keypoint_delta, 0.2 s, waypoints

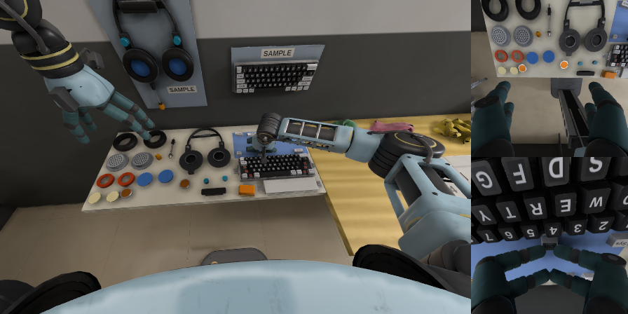R 108 544 425, 2 93 36, -100 1 4, 8, tips 19 -12 109, 19 13 109, -19 7 108, -19 -7 108. L -265 255 250, 0 100 0, 100 0 8, 112, tips 19 66 131, 19 -66 131, -19 -66 131, -19 66 131. Camera 557, 0 82 57, 100 0 0

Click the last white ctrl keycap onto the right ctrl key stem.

R500488500491501500507501500t500503499i500496498m500499499r500501499 L500500500500500499500500500
